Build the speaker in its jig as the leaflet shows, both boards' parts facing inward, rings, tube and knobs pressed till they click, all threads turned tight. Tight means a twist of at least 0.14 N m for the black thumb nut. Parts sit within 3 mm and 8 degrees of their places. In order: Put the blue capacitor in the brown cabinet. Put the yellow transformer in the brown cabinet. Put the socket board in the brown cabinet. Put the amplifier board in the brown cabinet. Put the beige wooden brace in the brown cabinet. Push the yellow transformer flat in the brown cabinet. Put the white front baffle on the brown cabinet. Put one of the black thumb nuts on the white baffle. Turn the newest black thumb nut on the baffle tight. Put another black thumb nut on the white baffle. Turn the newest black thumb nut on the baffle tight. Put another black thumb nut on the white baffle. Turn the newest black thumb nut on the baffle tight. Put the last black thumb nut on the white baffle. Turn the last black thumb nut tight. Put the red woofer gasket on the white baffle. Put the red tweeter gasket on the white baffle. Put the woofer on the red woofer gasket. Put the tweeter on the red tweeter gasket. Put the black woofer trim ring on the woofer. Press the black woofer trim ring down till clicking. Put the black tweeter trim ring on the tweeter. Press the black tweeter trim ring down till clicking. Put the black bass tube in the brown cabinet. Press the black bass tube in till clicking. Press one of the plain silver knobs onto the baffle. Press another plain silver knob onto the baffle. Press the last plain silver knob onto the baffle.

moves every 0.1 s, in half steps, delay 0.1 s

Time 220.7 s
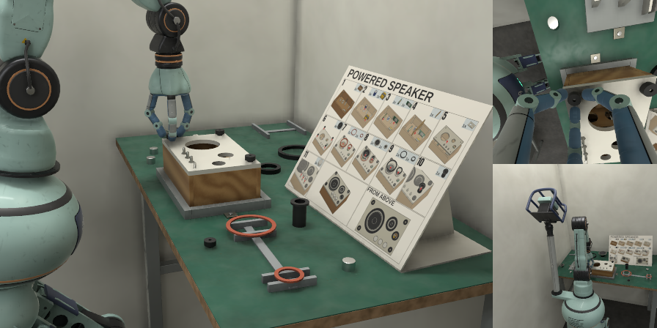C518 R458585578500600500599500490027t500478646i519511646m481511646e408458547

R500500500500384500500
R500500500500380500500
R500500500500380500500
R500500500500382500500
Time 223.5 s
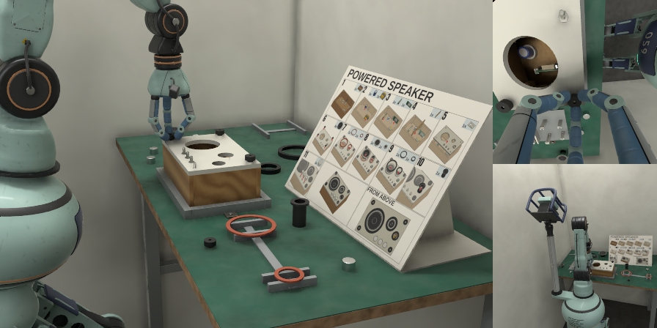C518 R458586577500600500412500548016t500484645i514506646m486510646e408458547

R502498501499620502500t500510495i483493491m515489491
R502500501500618500500t500512494i481493489m517488489
R502498501500618500500t500513493i479492487m518487488
R503498499500618500500
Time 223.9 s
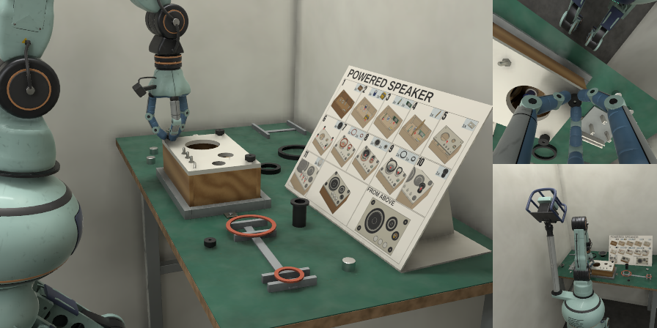C518 R458586578500600500483500598015t500485645i514505646m487510645e408458548

R503498499500620500500m517486488
R503498499500620500500t500512494i478493487
R503498499500620500500
R503498499499618502500
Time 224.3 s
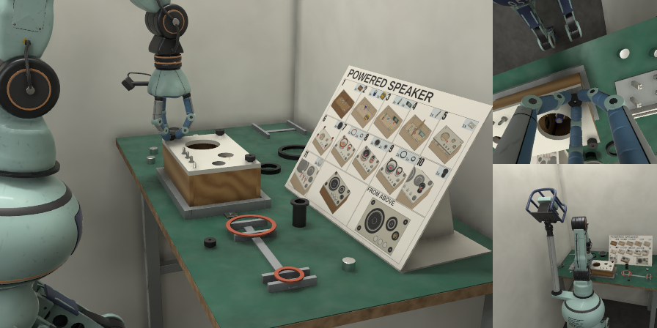C518 R458586578500600500567500574015t500485645i514505645m488510645e408458548

R501498498499618502500
R501498498500618500500
R501498498500620500500i477494487m517486488
R501498498500618500500
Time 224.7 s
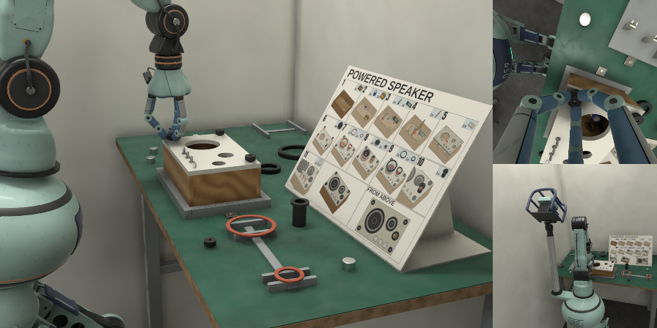C518 R458586578500600500600500506015t500484645i514505645m487509645e408458548

R501498498500618500500
R501498498500618500500
R501498498500620500500i478496488m517485488
R500498500500620500500
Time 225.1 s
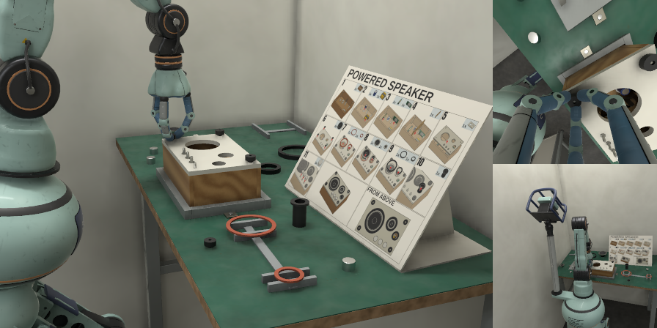C518 R458586578500600500558500419014t500484645i514504645m488510645e408458548

R500498500499620502500
R500498500499620502500i476498488m515483488
R498498499500620500500i475501488m514481488
R498498499498620499500m513479488
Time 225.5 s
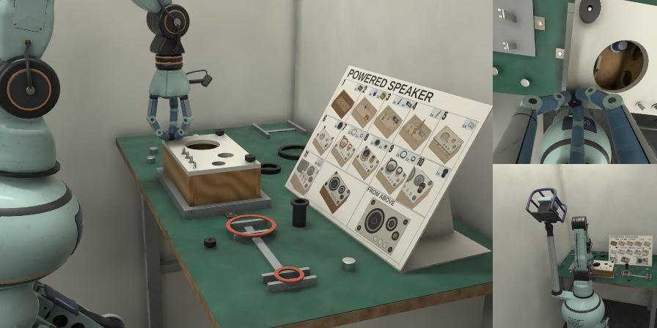C518 R458586578500600501473501404015t500485645i514501645m490514645e408458548

R496498499500614500500i475504488m511476488
R497498503500570500500i478503489m509474488
R497498503500526500500t501513493i479505490m507472488
Rt501513493m506471488
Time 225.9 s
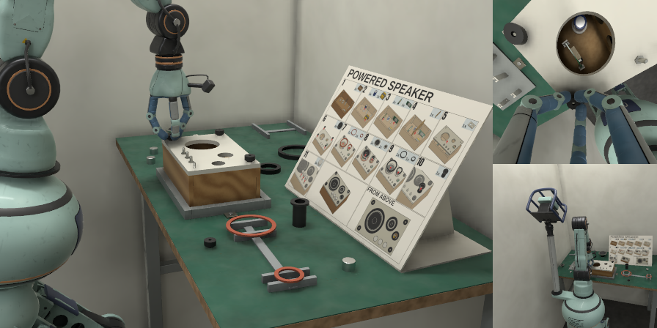C518 R458586577500600500428501431012t500485645i511501644m494515644e408458548

R499500502500498500500t501513493i479506491
hold
Rt501513493i481507492
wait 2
Rt501509496i488503495m508483492
R496496505500492500500t500502499i497501499m501495499
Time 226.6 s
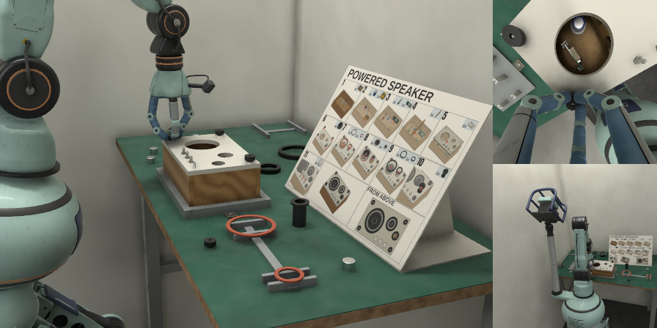C518 R459586577500600500428501430011t500485645i509502643m493515644e409458548

R496496505500452500500t500498500i501501500m499501500
R496496505500406500500t500496500i502502500m496501500
R497498503500384500500
R497500503500380500500
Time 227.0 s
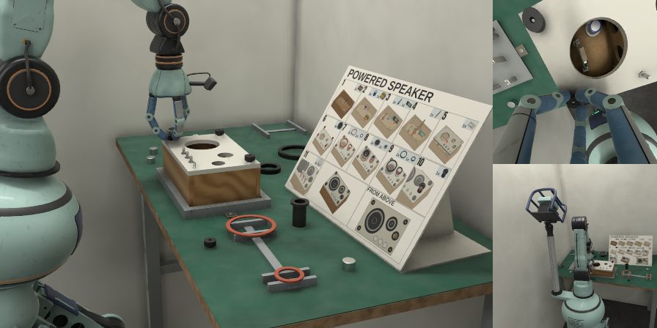C518 R458585577500600500456500410017t500482645i513503645m491517645e408458548

R497500501500380500500
R497500501500382500500t500502500i498497498
R497500503500382500500
R497500503500390500500i497497497
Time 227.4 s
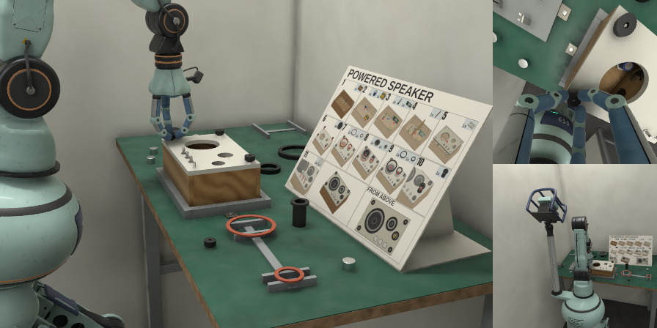C518 R458585578500600500553500415020t500481645i515506645m489517644e408458548

R497500501499432502500i497496497
R498500499499476502500i496495497
Ri496496497
Ri495496498
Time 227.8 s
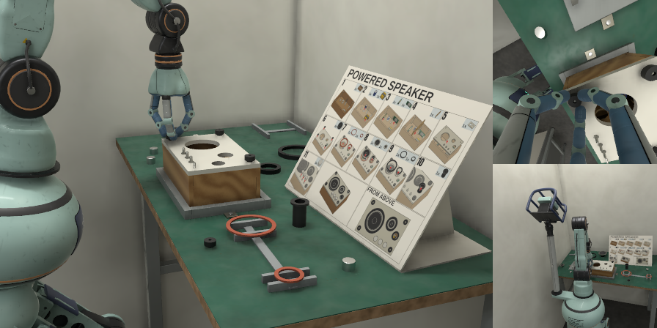C518 R458585578500600500583500445019t500482645i515505644m489517644e408458548

hold
Ri495496498
Rt500502501i501504501m496492502
Ri502506502
R498502499500502500500t500502501
Rt500501500i498501500m501497499
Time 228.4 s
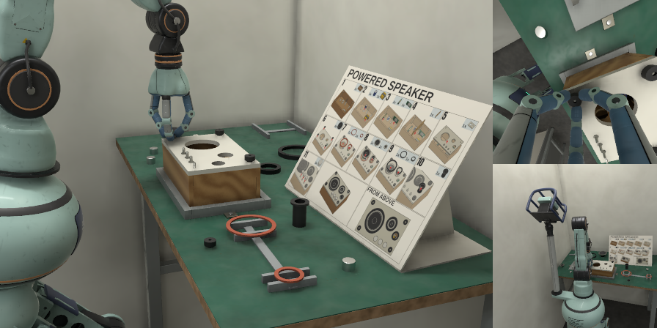C518 R457585578500600500583500444019t500484646i517508646m485510646e408458548

R500500500500508500500t500506497i491496496m509495495
R500500500500548500500i490495496m510496495
R500500500500594500500t500506497i490495496m510496495
R500500500500614500500t500507496i488495494m511493494
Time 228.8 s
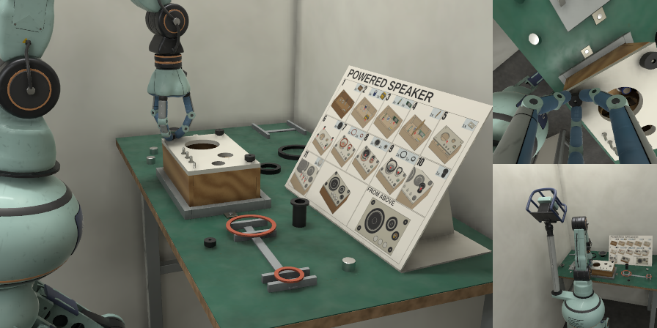C518 R457586578499600500558500418017t500485646i516506645m488512645e408458548

R500500500498616499500t500509495i486496493m511490493
R500500500498616499500i485499493m509488493
R500498500500618500500t500511495i483501493m510485492
R499498497500618500500t500512494i481503492m509482491
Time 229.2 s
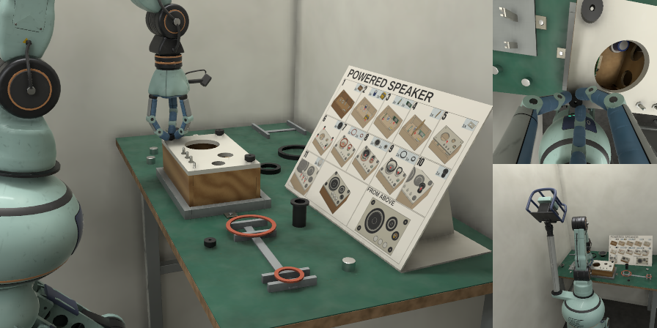C518 R458586578500600500485500401015t500486645i516500644m493516644e409458548

R499498497498612499500t500513493i479505491m509479490
R496498499498570499500t500513493i480508493m507476491
R494496500500524500500i482512495m504474491
Rt500513494i483502493m508479492
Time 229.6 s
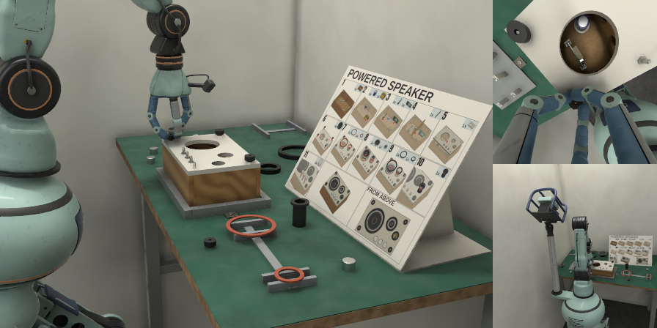C518 R458586578500600500429500430013t500487644i512495642m498517642e409458548

hold
R497500501
R500500500
hold
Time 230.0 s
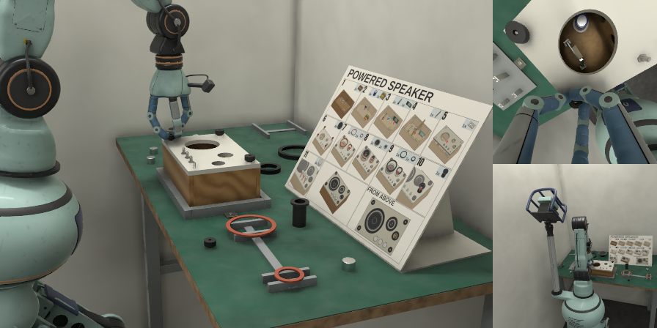C518 R458586578500600500429500430013t500487645i511493641m499518642e409458548

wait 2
R498496499t500511494i488501494m507484492
R498496499500492500500t500504497i496505499m500489497
R498496499500450500500t500495501i506511504m490495502
R498496499500406500500t500492502i510513506m485498504
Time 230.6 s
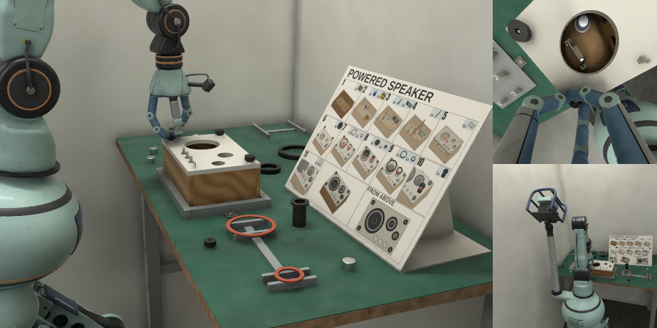C518 R458586578500600500441500420015t500485645i512494641m497517643e408458548

R498496499500386500500t500491502i511515506m485498504
R498498499500384500500t500494501i510513505m487498503
R498500499500382500500t500498500i501509501m492495501
R499500497500382500500i498504500m497496500
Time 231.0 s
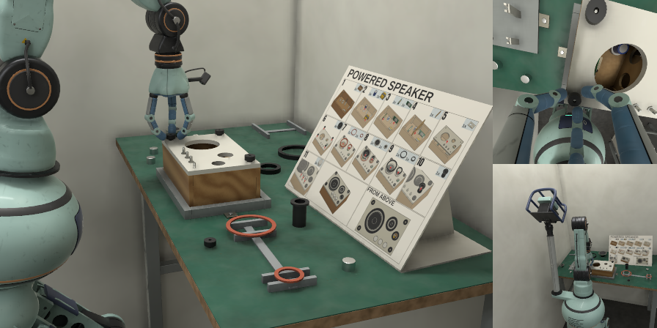C518 R458585578500600500523500403032t500477647i523510647m481514647e408458547

R499500497500380500500t500501500i496501499m500497500
R500500500500390500500
R500500500500432500500m501500500
hold
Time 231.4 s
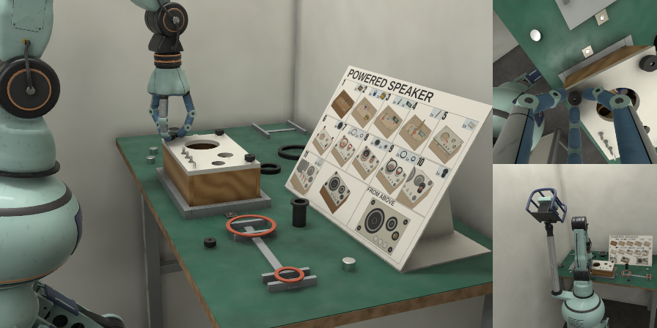C518 R458585577500600500583499444029t500478647i519511647m480511647e408458547

hold
hold
R499502502t500505500i496497500m505497500
hold
Rt500505500i496498500m505497500
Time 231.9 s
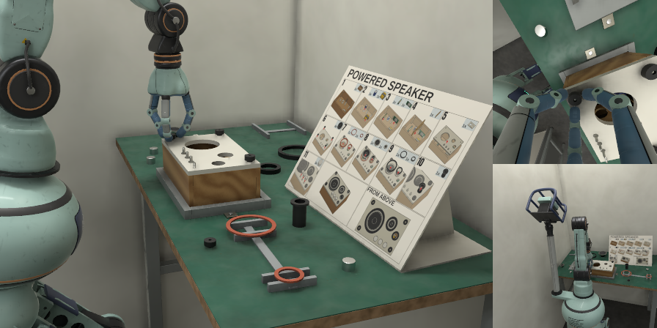C518 R457585578500600500584500445022t500481647i517510647m483510647e408458547

R502500501500508500500t500502499i498499499m503498499
R502500501500550500500t500507497i491495496m508495496
R500500500500594500500t500508496i490494495m510494494
R500500500500612500500t500509496i490495495m510493494
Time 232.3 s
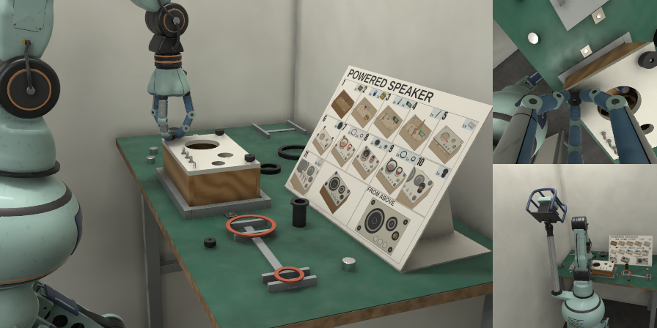C518 R458585578500600500567500426017t500483646i515508646m486509647e408458547

R501500503501618498500t500510495i488496494m511491493
R502500501501620498500t500512495i484497493m511489493
R500500500500618500500t500511495m511486492
R500500500500618500500i483502494m509483492
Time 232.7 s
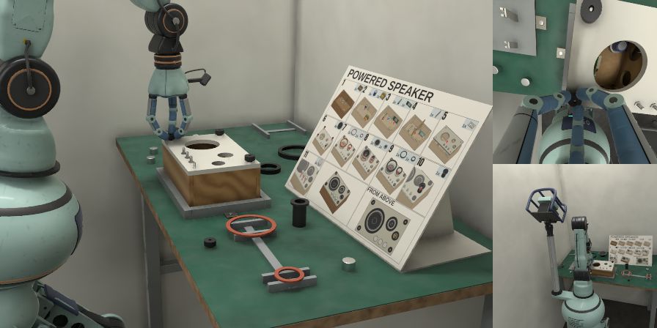C518 R458585578500600500474500403016t500485646i516500645m492514645e408458548

R501498498500610500500t500513493i480504492m508479490
R498498499500572500500t500514493i479505492m508474489
R497500503500526500500t500514492i481505492m506472489
Ri483507493m504472490
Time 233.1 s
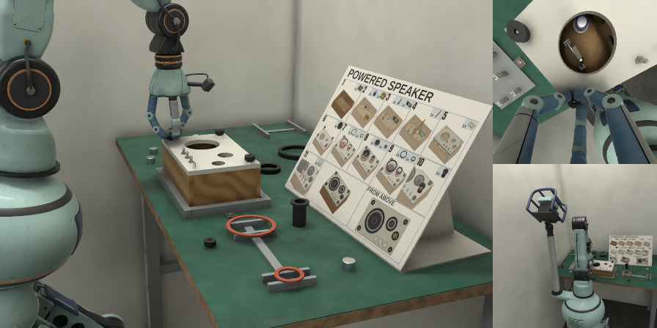C518 R458585577501600500429500430013t500485646i513500644m495515644e408458547

R499500502500498500500t501513493i483509494m503473491
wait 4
R499500502t501515492i481509493m504472490
hold
hold
hold
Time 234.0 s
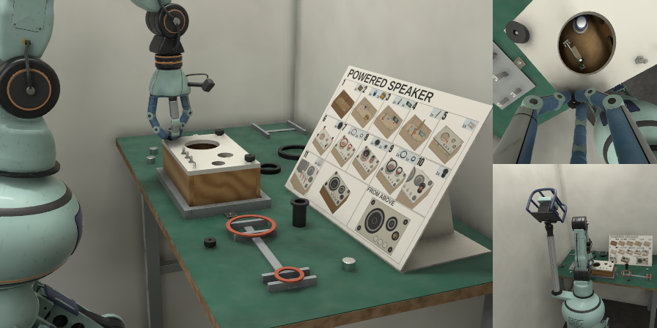C518 R458586577501600500430500429013t500485645i512502644m495516644e408458548

Rt501511495i489501496m506481493
R497496501500502500500t500503499i496501499m502495499
R497484501t500499500i501501500m499501500
R501472496500498500500t500497500i502503500m497501500
R509466467500490500500t500495499i505504500m493503500
R519472435500478500500t500491501i509507502m487501502
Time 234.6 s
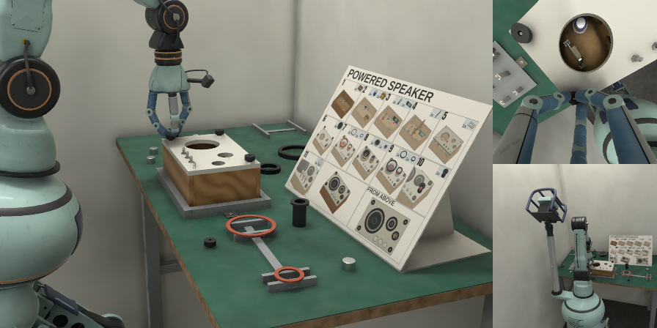C518 R458582577501600500430501429014t500484646i513503644m494516644e406457546

R528480413500452500500i508508502m487498502
R533488399498428499500t500495501m490497502
R532494397498418499500i503504501m494497501
R529498398498414499500
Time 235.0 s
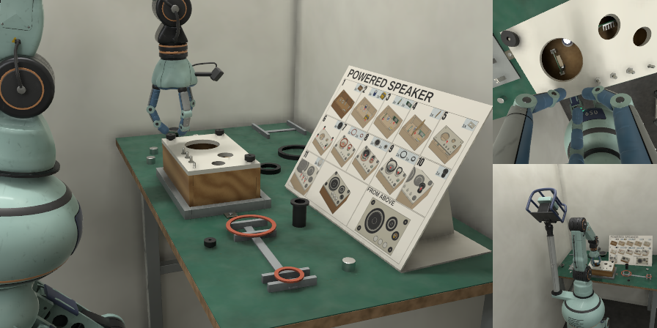C518 R464577557501600501464501407033t500475647i521511646m480515646e400457546

R531500399498410499500t500499500i501502501m498499500
R530502402498410499500
R530506400496408499500
R530506402496410499500
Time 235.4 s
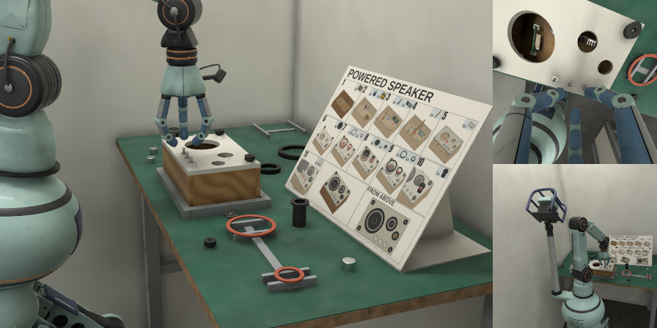C518 R470577535500600501529501404035t500474647i522513647m478513646e407458546

R530508400498410499500
R530512402498410499500
R530518400496408499500
R529524404496412499500
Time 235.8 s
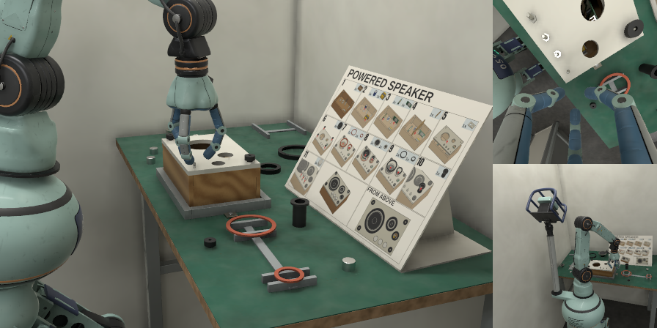C518 R476579516500600501578501437036t500474647i522513647m478513646e416460543

R528538406498414499500
R527554412498414499500
R522570432498418499500
R514578456498428499500
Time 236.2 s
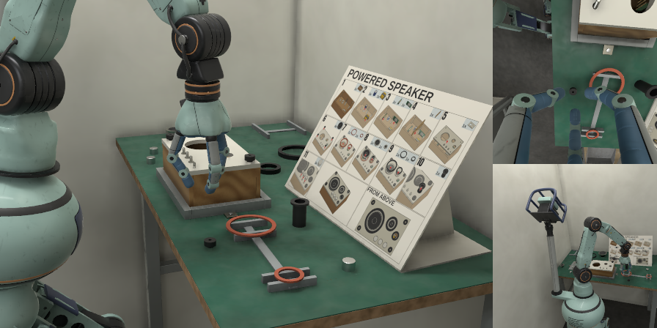C518 R482589494500600501600500505036t500474647i522513647m478513646e434467530

R507564479498454499500
R502542492498478499500
R500522500
R500508500
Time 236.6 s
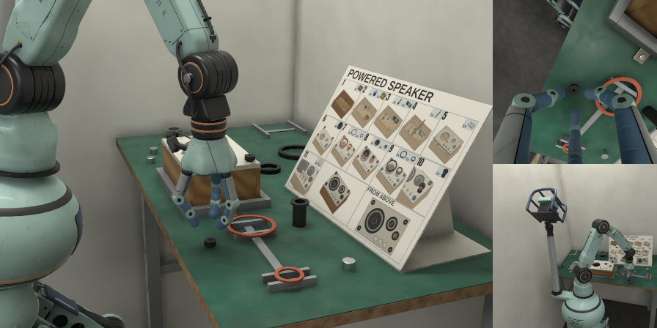C518 R484600490499600501594500533036t500474647i522513647m478513646e440471525

R500502500
hold
hold
R501516498498498499500
R499532496
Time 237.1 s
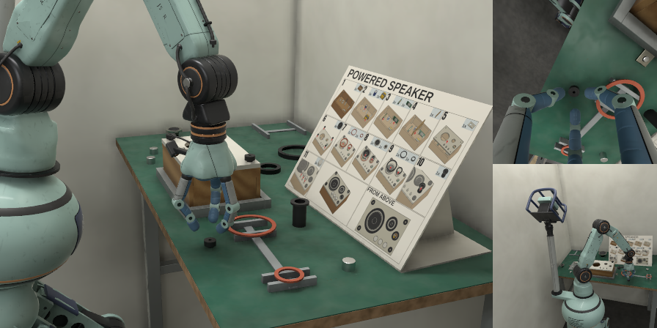C518 R484601490500600500594500534036t500474647i522513647m478513646e441472525

R499538496
R501534498501500498500
R500522500
hold
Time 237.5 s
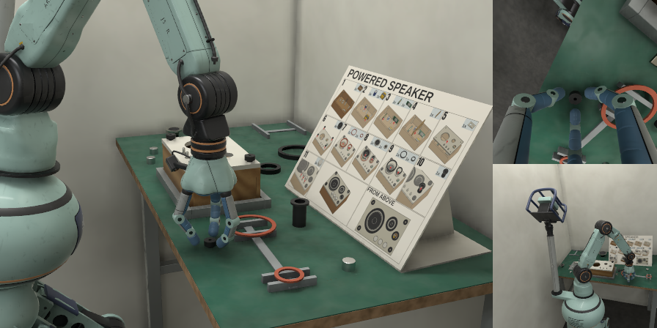C518 R484609489500600500594500534036t500474647i522513647m478513646e445476522

hold
hold
Rt500505500i496497500m504497500
hold
Rt500505500i495497500
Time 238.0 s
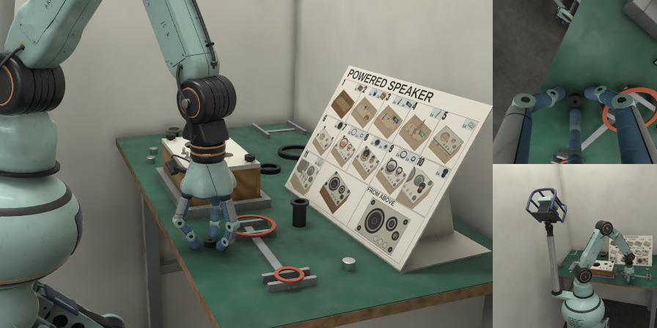C518 R484609489501600500594500534035t500475647i522513647m478513646e445476522

Rt500505500i495498500m504497500
Rt500505500i495498500m504498500
Rt500505500i495497500m504498500
Rt500505500i495497500m504498500
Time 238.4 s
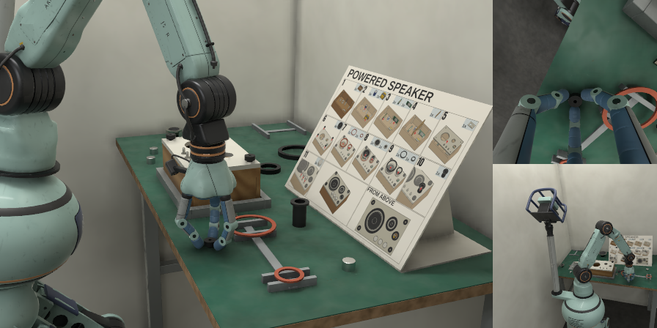C518 R484609489501600500594500534020t500482647i516509647m484509647e445476522

Rt500501500i499499500m504497500
Rt500503498i495497497m504498498
Rt500508495i489493493m510494494
Rt500510495i487492492m512494493
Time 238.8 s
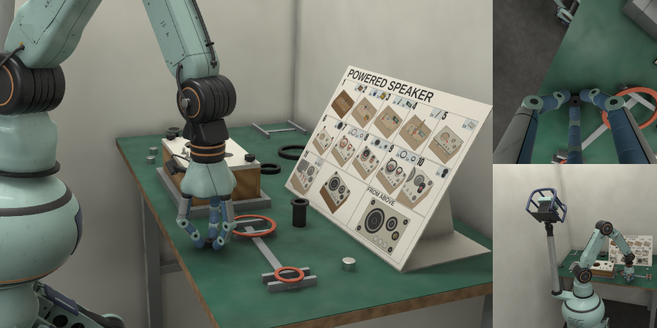C518 R484609489501600500594500534017t500483647i515508647m485508647e445476522

Ri488493494m511494494
R500492500
R500480500500498500500
R499460502500482500500
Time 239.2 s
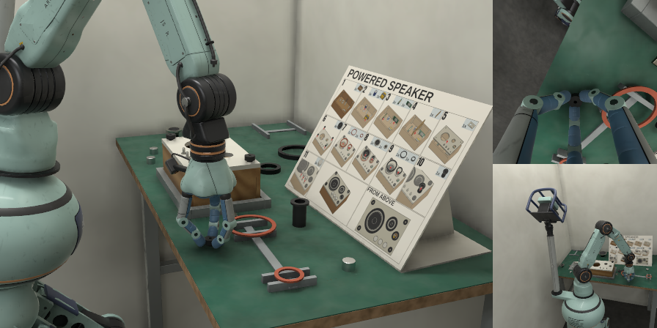C518 R484607489501600500594500535016t500484646i514508647m486507646e444475523

R500438506500458500500
R498426514500438500500
R494426523500426500500i487492493m512495494
R493432534499418502500t500510496i486491492m513494493
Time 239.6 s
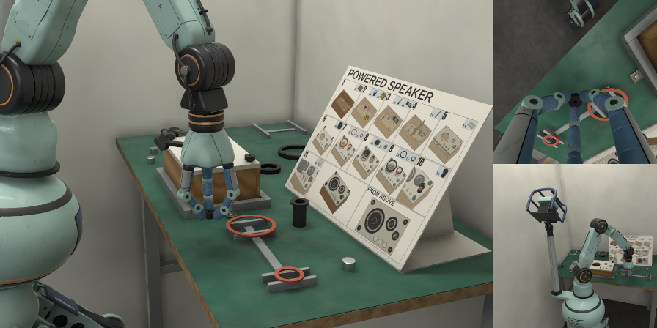C518 R483592492501600500571499570016t500485646i514508647m486507646e434467530

R491438546499412502500t500511495i484490491m515493492
R490450556502410501500t500512494i483489490m516493491
R487460559502412501500
R488470563500412500500
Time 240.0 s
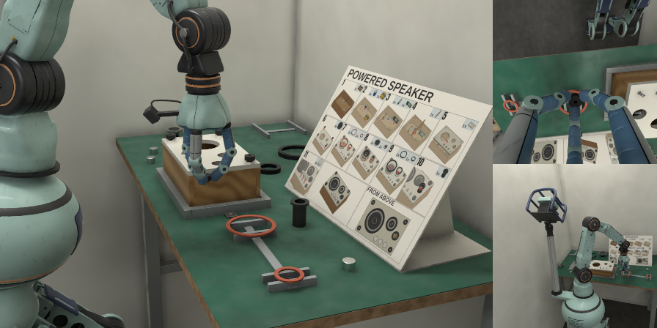C518 R481581504501600500512500599015t500485646i514508647m487508646e424462538

R487476567500412500500
R485484573500412500500
R485490577502414501500
R484498575502422501500
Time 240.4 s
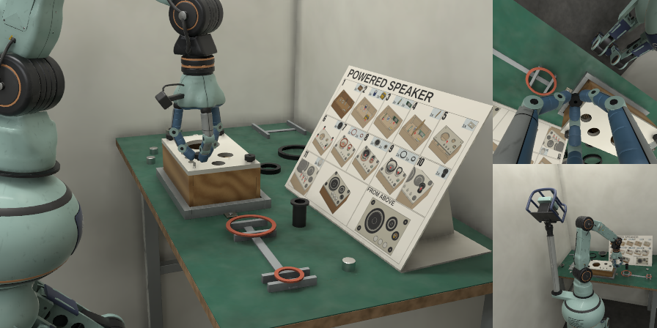C518 R478577520501600500448501585015t500485646i514508647m487508646e415459544

R487508567502434501500
R490514551502450501500
R495518530502470501500
R498514512500486500500t500509496i486491492m512494494
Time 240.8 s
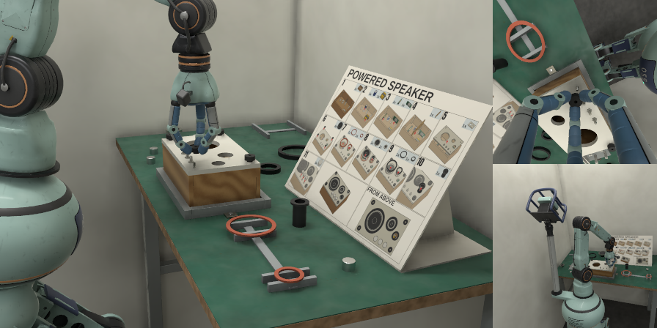C518 R475579530500600500420500561015t500485646i514508647m487508646e412459546

R499508502t500507497i488492493m510496495
hold
R500500500
Rt500508496
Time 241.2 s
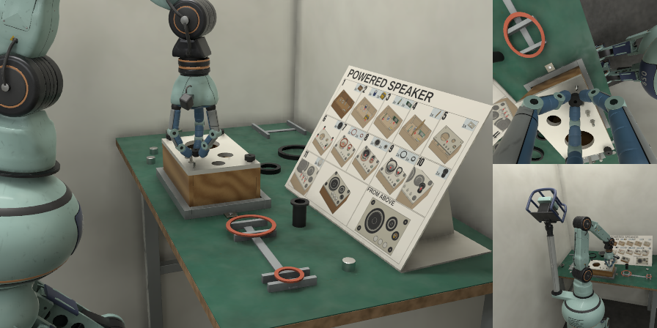C518 R475581531500600500418500558016t500484646i514508647m486508646e413459546

hold
hold
hold
R499500497
R498502493
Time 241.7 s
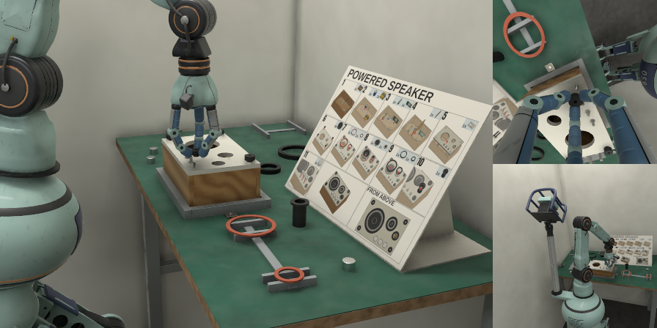C518 R475581531500600500418500558016t500484646i514508647m486508646e413459546

R497502491
R497502491
R498506493
R499510497
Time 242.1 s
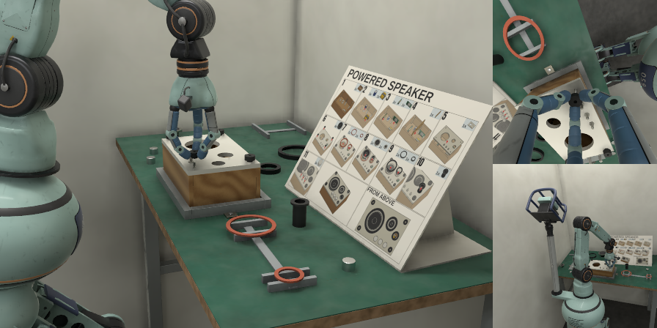C518 R475581529500600500418500558016t500484646i514508647m486508646e413459545

R500512500
R500512500
R500510500
R500510500
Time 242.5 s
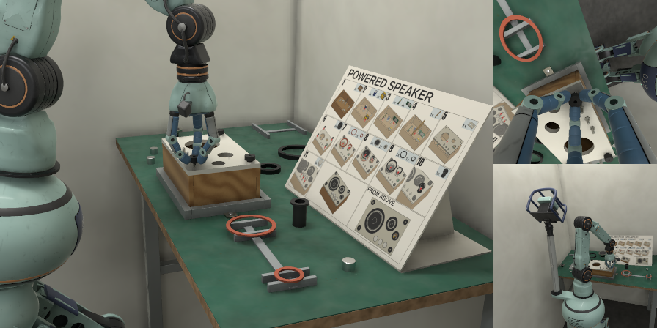C518 R475584529500600500418500558016t500484646i514508647m486508646e415459545

R500510500
R500508500
Rt501509496i486493492
Rt501510495i484492491m512494494
Rt501511495i483491490m514494493
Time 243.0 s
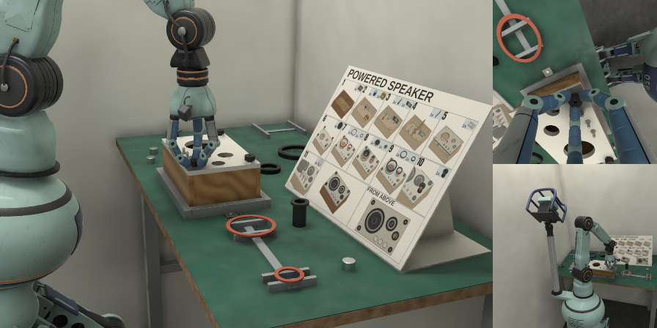C518 R475585529500600500418500558015t500485646i514508646m486508646e416460545

R500502500500502500500t501512495i483490490
R500502500500538500500
R500502500500586500500t501511495m514493493
R501502498500612500500
R501502498500616500500t501511495i483492491m513493493
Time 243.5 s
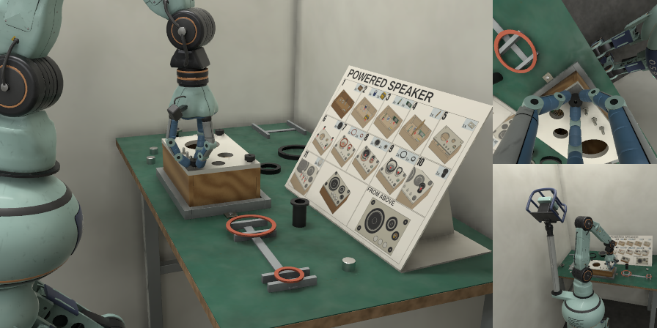C518 R475585529500600500440501580015t500485646i514507646m487508646e416460545

R501502498500616500500
R501502498499618502500
R501502498501620503500
R501502498500620500500
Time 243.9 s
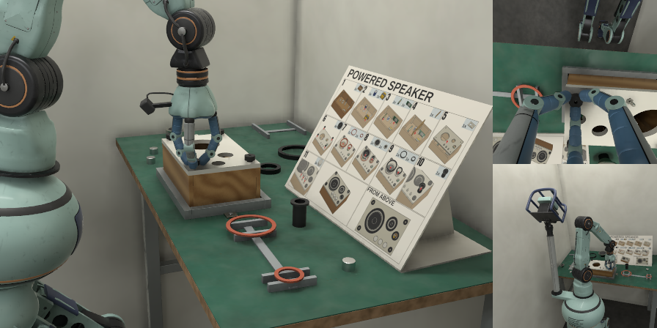C518 R475585529499600500533501594015t500485646i514508646m487509646e417460545

R501502498500618500500
R501502498500616500500
R501502498500618500500t501510495m512492493
R501502498500618500500
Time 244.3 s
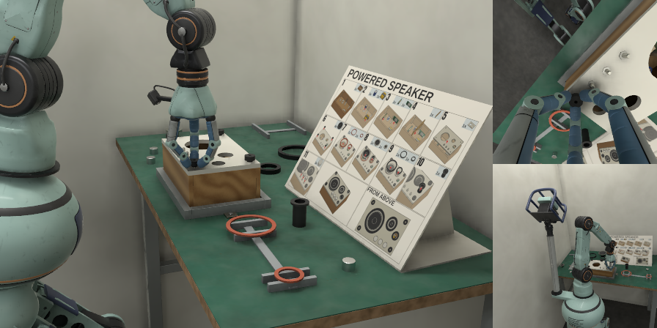C518 R474585529500600500590500544015t500485646i515508647m487508646e417460545

R499502497500620500500
R499502497500618500500
R499502497500618500500
R498502499502616501500
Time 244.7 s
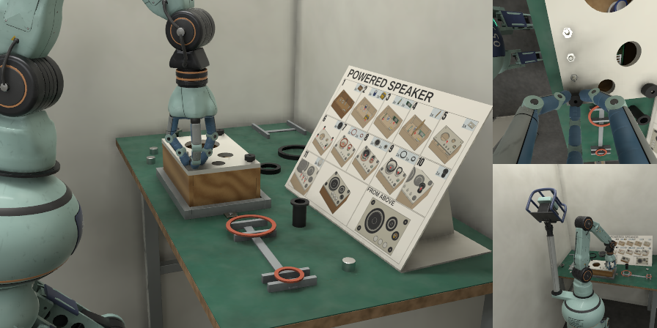C518 R474585529500600501591500459015t500485646i515508647m487507645e416460545

R498502499501618503500t501511494m511494494
R498502499499620502500
R500502500499618502500
R500502500500616500500
